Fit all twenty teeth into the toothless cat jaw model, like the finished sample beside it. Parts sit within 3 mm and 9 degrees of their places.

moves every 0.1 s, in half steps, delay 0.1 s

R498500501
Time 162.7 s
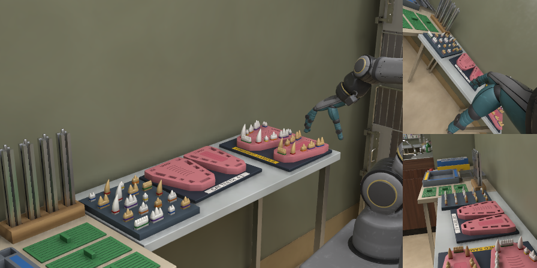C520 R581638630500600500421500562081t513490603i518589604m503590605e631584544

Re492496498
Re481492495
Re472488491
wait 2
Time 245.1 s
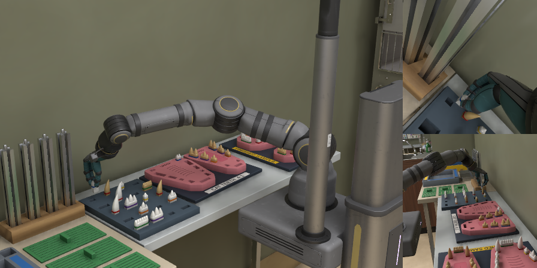C520 R422681650500600500430500572008t513529605i518551606m503550605e518632656

R595434605500498500500e595430597
R601460611e603444595
R603482614500496500500e608456588
R604506613e609464578
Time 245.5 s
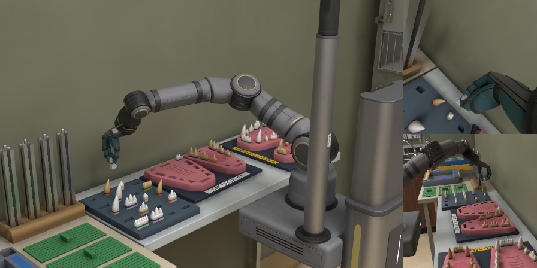C520 R436670664499600500429499571008t513529605i518551606m503550605e532620671

R603526611e609476569
R597552604499498498500e597490560
R587570595499498498500e583502552
R568570574
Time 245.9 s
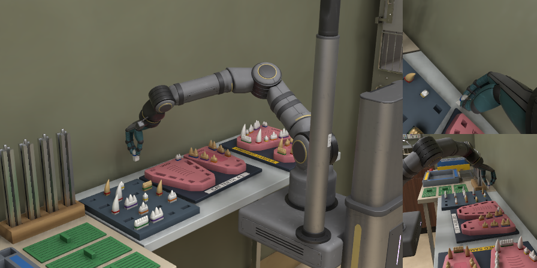C520 R451672681499600500428499570008t513529605i518551606m503550605e548616682

R549558553
R529538530
hold
hold
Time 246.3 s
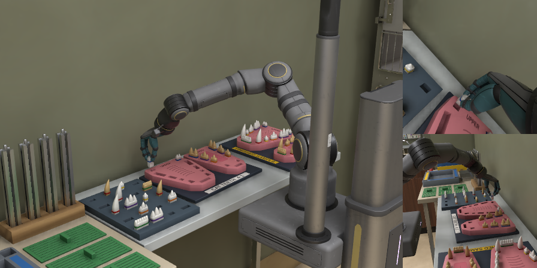C520 R460682691499600500428499569008t513529605i518551606m503550605e557617687

hold
hold
hold
R501502502501498502500
R503506501500498504500
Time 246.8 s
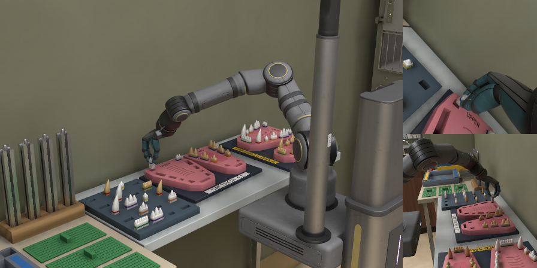C520 R460683691500600500428500569008t513529605i518551606m503550605e557617687

R504510500
R504512500
R503512501501500502500
R501514502
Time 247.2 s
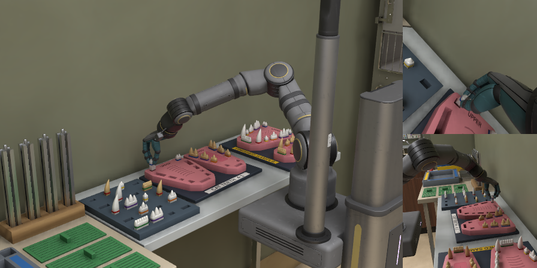C520 R461684691498600500427498568008t513529605i518551606m503550605e558617688

R501514502
R500514500
R500512500
R500512500
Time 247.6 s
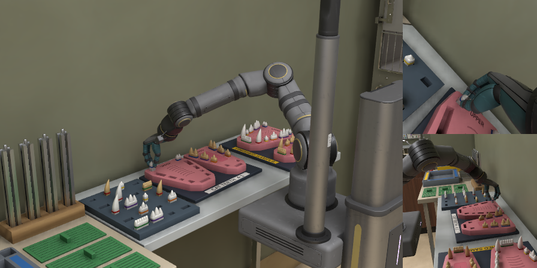C520 R461686691497600501427498568008t513530605i518551606m503550605e557617688

R501512502
R501514502t501508498i499494498m500496499
R501512502
hold
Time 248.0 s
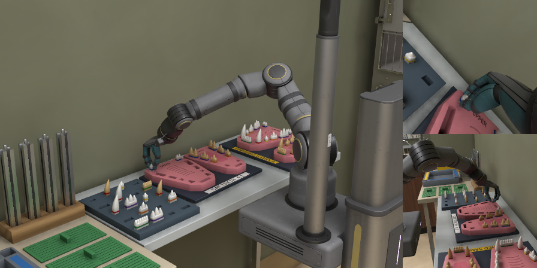C520 R461688691497600501427498568008t513529605i517550605m503550605e557618688

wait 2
Rt501505499i500497499m500499500
R501498502t500501500i500499500m500499500
Rt500499500i500501500m500501500
Rt500498500i500502500m500502500
R500496500t500498500i500502500m500503500
R500494500t500497500i500503500m500503500
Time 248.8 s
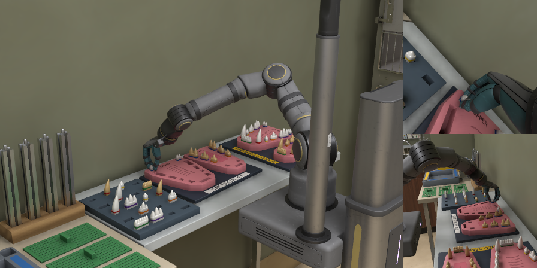C520 R461689692497600501427498568011t513527605i517552605m503551606e557618688

R502484499t500492500i500508500m500507500
R500474496t500488500i500512500m500512500
R497456483t500487499i500513500m500513500e503488494
R493442465i500508500
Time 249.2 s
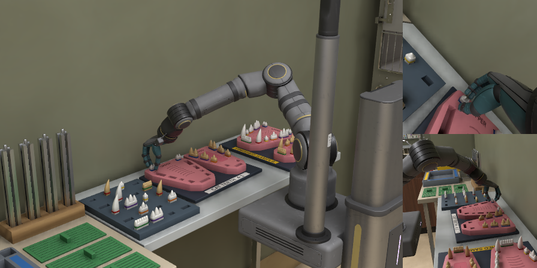C520 R461687691497600501427498568025t513521605i517559606m503558606e557617688

R487448434499502498500
R482464409
R475480385499504498500
R473492373e440494461
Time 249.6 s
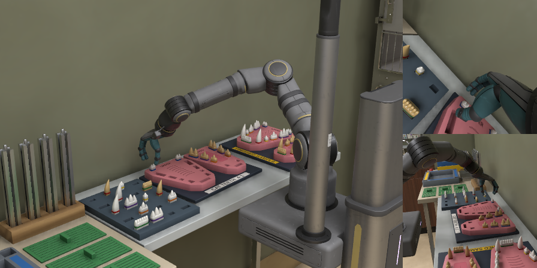C520 R459680684498600501428498569042t513512604i517567606m503567606e555614685

R471496366499504498500e434500457
R472498364e429506453
R471498362499502498500e428506447
R472498364499502498500e427510441
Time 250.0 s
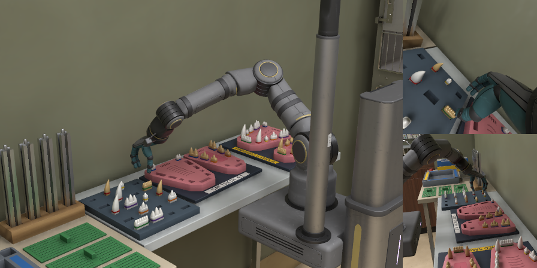C520 R455679664499600500429499570043t513512604i517567606m503567606e546614679

R474500372499502498500e430512439
R478498386e438514441
R483500411499502498500
R489498437
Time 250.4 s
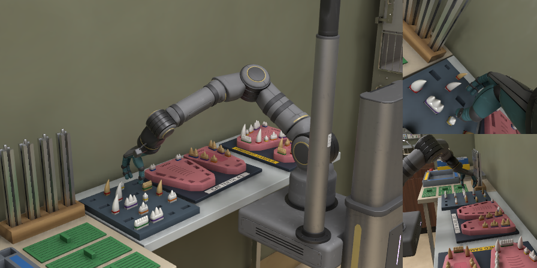C520 R450679644500600500430500571043t513512604i517567606m503567606e535615670

R493498465
R497498483
hold
hold
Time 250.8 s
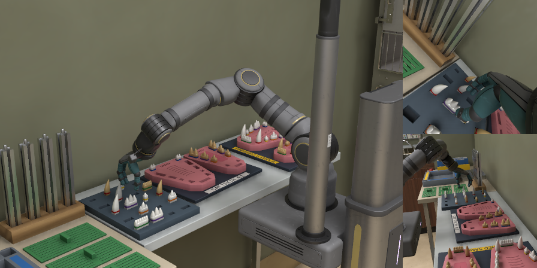C520 R449679636500600500430500571043t513512604i517567606m503567606e531616665

hold
hold
R501524502t500505500i501495500m501494500
R499550503501500502500
R501568502t500505500i500495500m500494500
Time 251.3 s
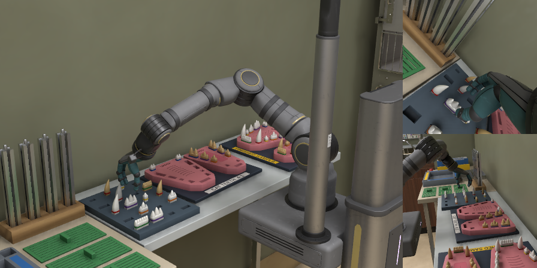C520 R449679636500600500430500571041t513512604i517566606m503566606e531617665

R501570502t500504500i500494500m500494500e481528504
R501556502500500500500t500504500i500494500m500494500
R501538502i500494500m500494500
Rt499504500i500494500m500494500
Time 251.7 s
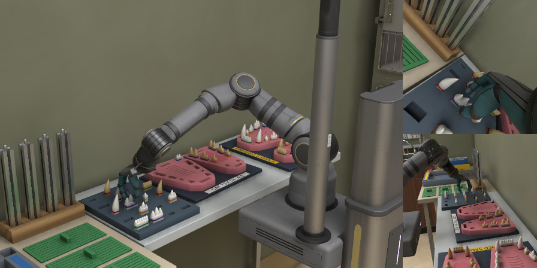C520 R449689636500600500430500571028t513518604i518559606m504558606e528620665

Rt499504500i500494500m500494500
Rt500504500i500494500m500494500
Rt500504500i500494499m500494499
Rt500505500i500494499m500494499
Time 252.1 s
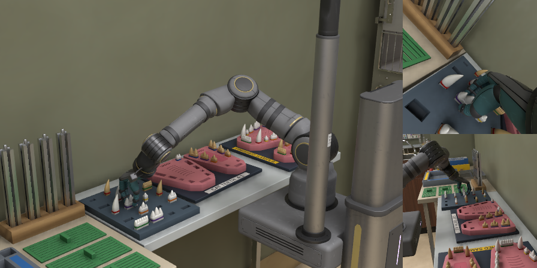C520 R448692636500600500430500572017t513522604i518552606m504551606e528621666

Rt499500500i500494500m500499499
Rt500504499i500498499m500498499
Rt501508498i499496499m500498499
R503498501i499497498
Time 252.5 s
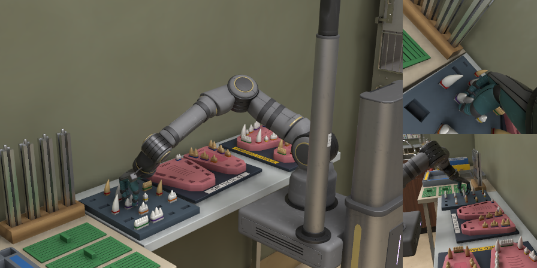C520 R448692636500600500430500572014t512522605i518548606m503549605e528621666

R502486503t501509498i499495498m500496499
R504468507500498500500t501508498
R512442521500488500500
R523422540500474500500
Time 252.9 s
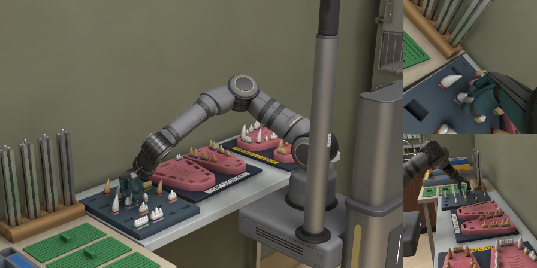C520 R449691636500600500430500571012t513524604i517548605m503549606e528621666

R542424573500456500500e596454570
R558438601500442500500e625464592
R572462625500432500500e646484605
R580480639500426500500e658508605
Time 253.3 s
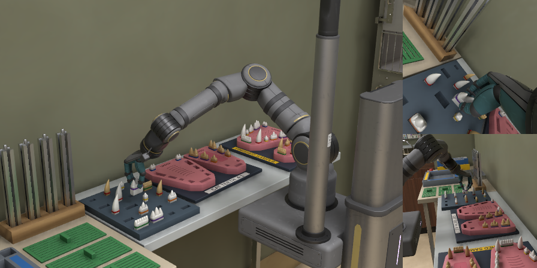C520 R453680644500600500418500558012t513524604i517549605m503548606e540614674

R584490646500424500500e662534601
R586494649500424500500t499507498e659562591
R585496652501424502500e648588581
R586496653501424502500e629608567
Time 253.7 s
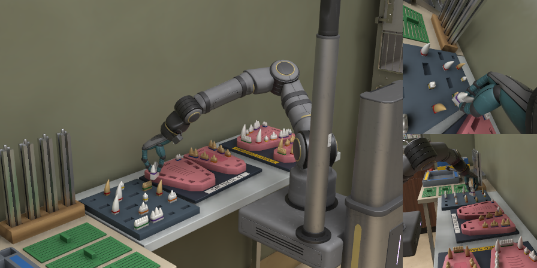C520 R465678665501600500403501522012t513524604i517549605m503548606e564617690

R586496653501424502500e609620553
R585500652501424502500e579618537
R581510640500424500500e547608526
R572520625500426500500e523594517
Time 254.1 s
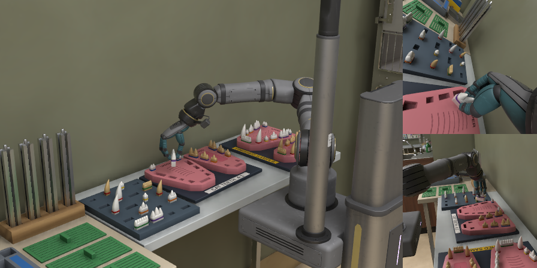C520 R478677688500600500401500484012t512524604i517548605m503548606e582634699

R556530597500438500500e502568511
R539534568500454500500e492550507
R522526538502472499500e490526503
R511516519e494510501
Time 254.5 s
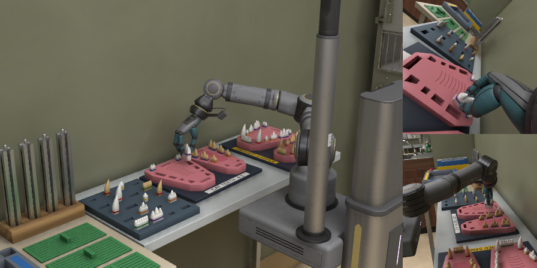C520 R488681704500600500412499452012t512524604i517548605m503548606e585646701

R504506507502494499500
hold
hold
hold
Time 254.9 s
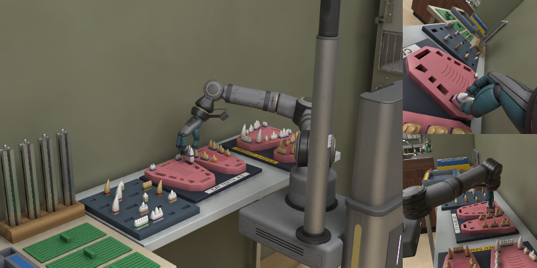C520 R489683707500600500416500446012t512524604i517548605m503548606e584648701

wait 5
R499500498502498499500
R498504497508498498500
R497508495510496497500
R497510495
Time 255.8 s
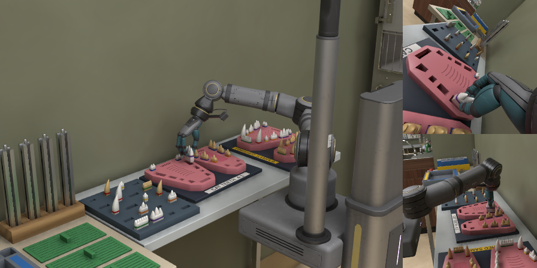C520 R489683707501600502416502446012t512524604i517548605m503548606e584647701

R498512497
R500512500
R500514500
R500514500
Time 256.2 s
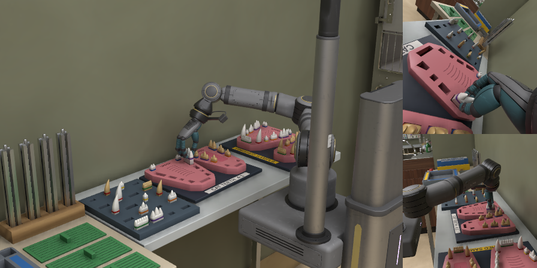C520 R489685706502600505417504445012t512524604i517548605m503548606e583647701

R500514500
R500514500
R500514500
R500514500
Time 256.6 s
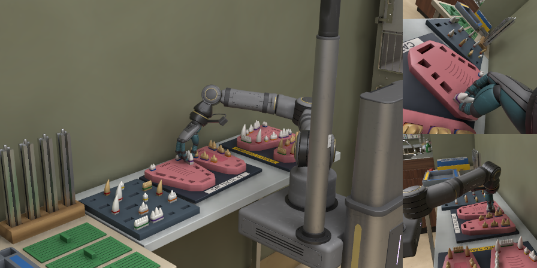C520 R489687706502600505417504445012t512524604i517548605m503548606e584648701

R500512500
hold
hold
hold
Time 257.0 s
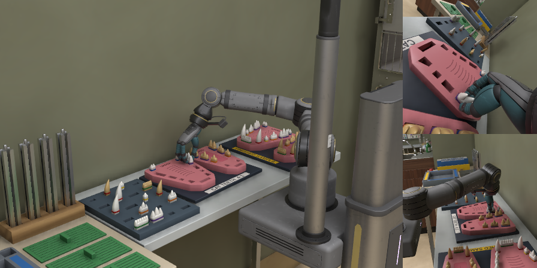C520 R489689706502600505417504445012t512524604i517548605m503548606e584648701

hold
Rt500504499i500498499m500498499
R501498502t500499500i500499500m500499500
R501496502i500501500m500501500
Rt500498500i500502500m500502500
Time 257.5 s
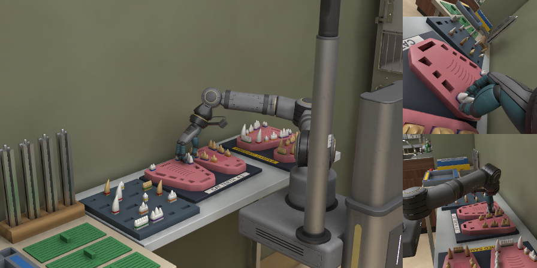C520 R489689706502600505417504445014t512523604i517549605m503549606e584648701

R500496500t500498500i500503500m500503500
R500494500t500497500i500503500m500503500
R500486500t500492500i500510500m500512500
R500474500t500488500i500515500m500516499
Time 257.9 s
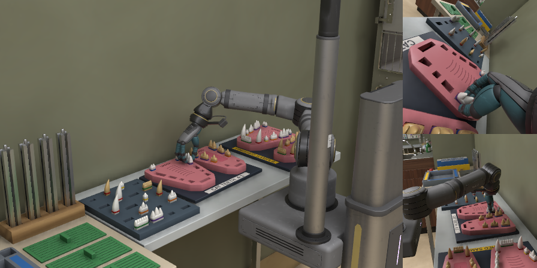C520 R489688706502600505417504445019t512520604i517552605m503552606e584648701

R499454498500502500500t501491500e497486499
R497440495500504500500t501496500m500507499
R491446477500514500500
R485462453498526501500t500501500
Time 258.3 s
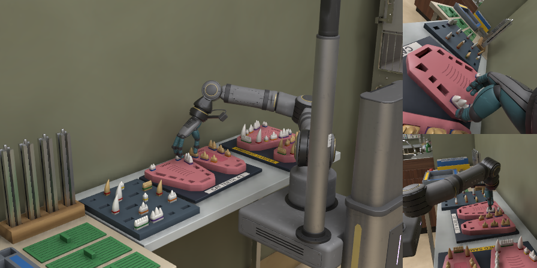C520 R489682706502600505416504446043t513511604i517566605m503566605e583646701

R474482418499540503500
R467492390499552503500e512444489
R462498365499560503500e499424482
R458498351498564504500e478404474
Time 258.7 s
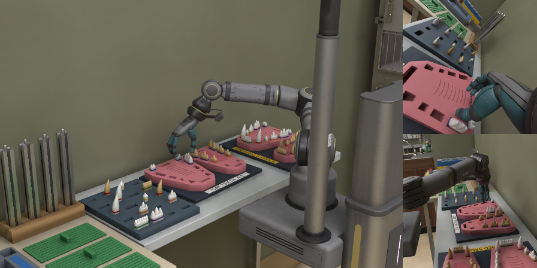C520 R485679694502600505407504464042t513512604i517566605m503566605e585640700

R457500342498566504500e455388461
R460500338496566505500e433380448
R462502337496566505500e412384435
R464500338496566505500e396394424
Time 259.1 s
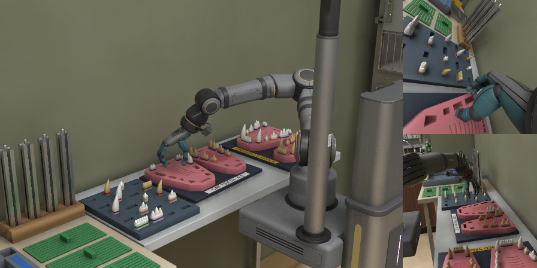C520 R478679671502600504400503498042t513512604i517566605m503566605e580624695

R467500339496568505500e382410411
R469498338496568505500e373426400
R471498337496568505500e367446390
R473496340499568505500e368466382
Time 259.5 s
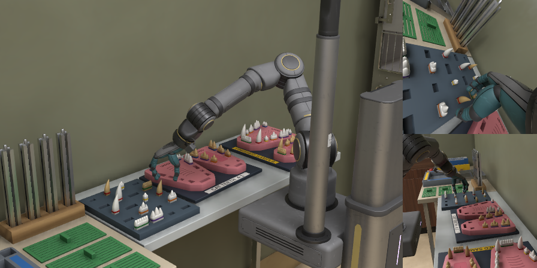C520 R473679646502600502405502532042t513512604i517566605m503566605e563609683

R478496349499566505500e375486383
R481496363499562505500
R488496391498550504500
R492498422499538503500
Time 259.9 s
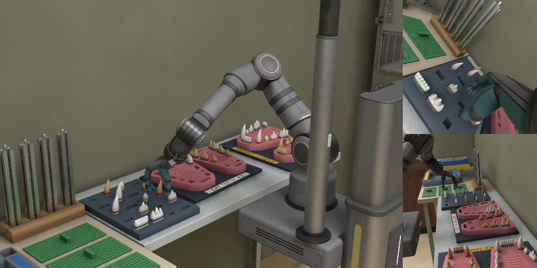C520 R469679624501600501421500562042t513512604i517566605m503566605e543605666

R497498455
hold
R500498493
hold
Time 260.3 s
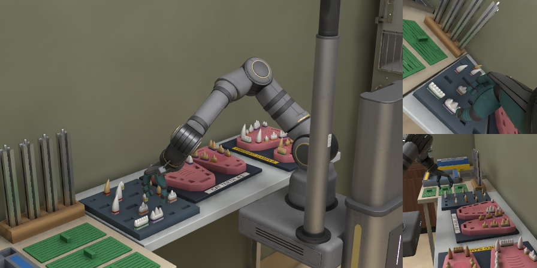C520 R468679616500600500430500571042t513512604i517566605m503566605e535607657

hold
R501500502
hold
hold
hold
R502500503
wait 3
R501524502500502500500t500503500i500497500m500498500
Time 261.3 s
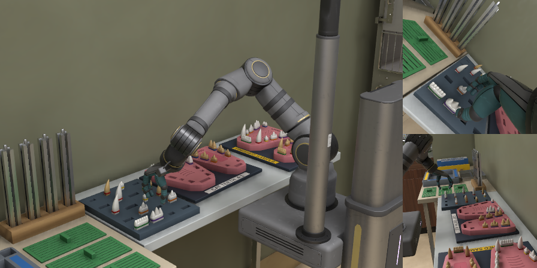C520 R468679616500600500430500571042t513512604i517566605m503566605e535607657

R502548503t500505500i500495500m500495500
R501568502t500505500e473528502
R501570502t500505500i500495500m500495500
R501554502t500504500i500494500m500495500
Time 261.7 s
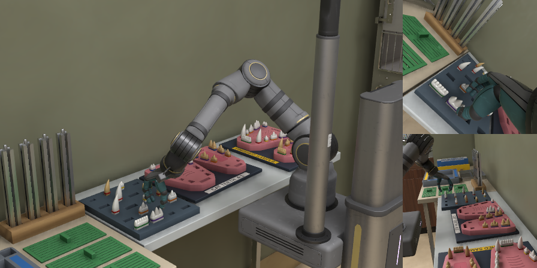C520 R468684616500600501431500572035t513515604i517563605m503563605e533608657

R501536502t500504500m500495500
R501518502t500504500i501494500m500495500
Rt500504500i501494500m500495500
R501502502t500504500i500494500m500495500
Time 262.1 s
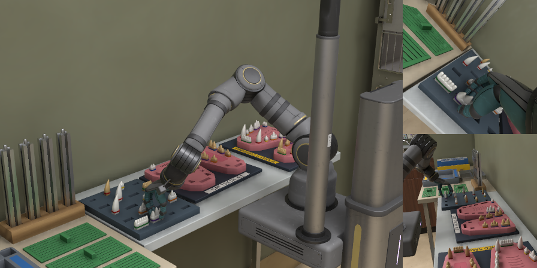C520 R468691616500600501431500572025t513520605i517557606m503557605e530612657

Rt500505500i500494500m500495500
Rt500505500i500494500m500495500
Rt500505500i500494500m500495500
Rt499500500i500499499m500495500
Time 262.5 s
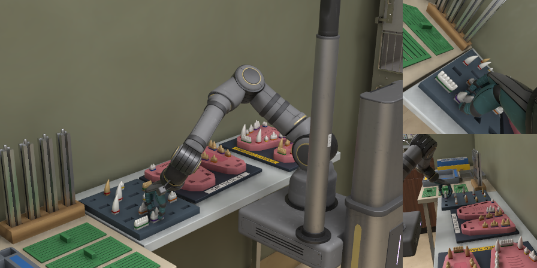C520 R468692616500600501431500572014t513524605i518550606m503551605e530612657

Rt500504499i499496499m500500499
R501498502t500509498i499494498m500499499
R501486502t501510497
R500470504497496499500i500493498
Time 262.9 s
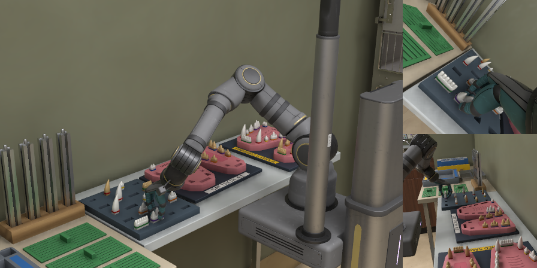C520 R468692616500600501431500572013t513524605i518549606m503550605e530612657

R501442513498488501500m501497499
R500418528500474500500t500508498e557462534
R500408548500458500500e578458555
R499412565500444500500e592468572
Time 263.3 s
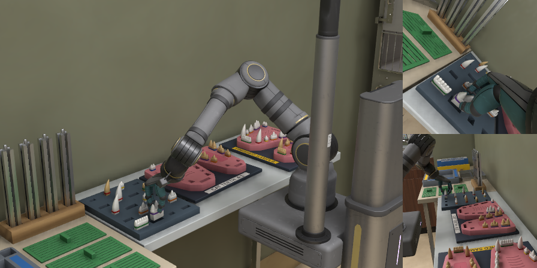C520 R468685617500600500427500568012t513525604i518549606m504550605e534608659

R499434582500436500500e596484586
R501460590500430500500e591506593
R499480595500428500500e584526597
R499490598500428500500e578544598
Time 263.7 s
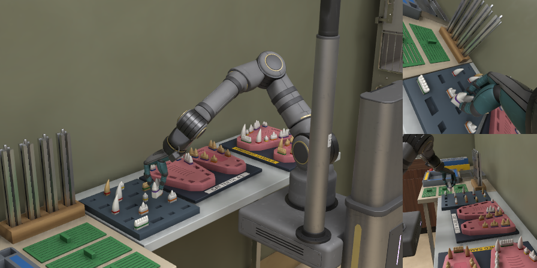C520 R468674628500600500410501543012t512525605i518548606m504550605e548605670

R499494598499428503500e571562595
R499496598499428503500e564576590
R499498598499428503500t502509498e555590584
R497498599501428502500e543600575
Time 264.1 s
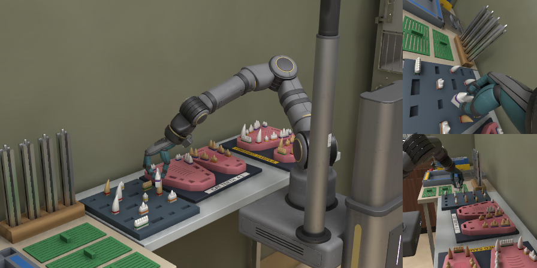C520 R468673642501600499400501507012t512525605i518548606m504550605e559613685

R497500599501428502500
R499500598501428502500
R499500598500428500500
R499500598500426500500
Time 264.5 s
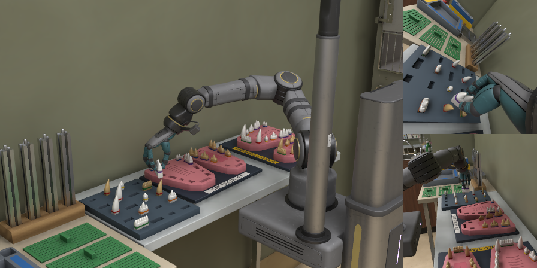C520 R467673657500600499405500470012t513525605i518549606m504550605e565628695

R498502596500426500500
R498510593501426502500e459570505
R500530588499428503500
R499548579499432503500
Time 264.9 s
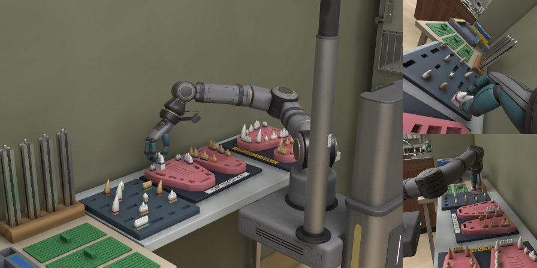C520 R467673671501600499422500437012t513525605i518549606m504550605e562640698

R501558562500444500500
R500552544500458500500
R501536525500474500500
hold
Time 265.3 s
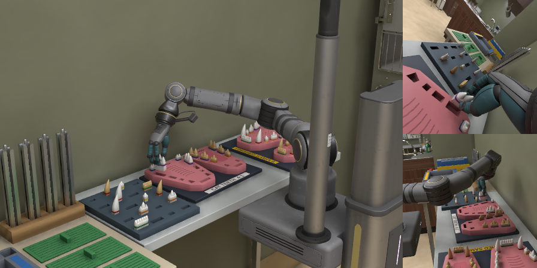C520 R467681682500600499446499416012t513525605i518549606m504550605e555648697

hold
hold
hold
hold
hold
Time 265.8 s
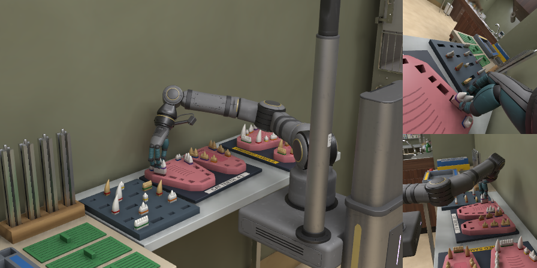C520 R467683683500600499451499413012t513525605i518549606m504550605e553649697

hold
R500496500
hold
hold
R502498499
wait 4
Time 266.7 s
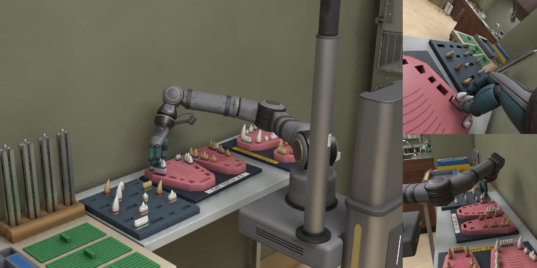C520 R467683683500600499451499413012t513525605i518549606m504550605e553649697

R500502500501504502500
R501506497501508502500
R501508497
R502510499
R500512500t502509498m499498499
